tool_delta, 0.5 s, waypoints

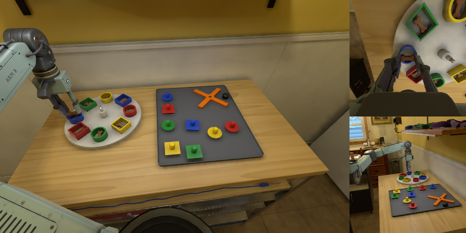R -394 406 436, 0 100 0, 98 0 18, 34. Base. Head -7 45. Camera 1348, 0 71 70, 100 0 0

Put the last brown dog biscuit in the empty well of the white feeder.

R502500511500500500515 B500500500
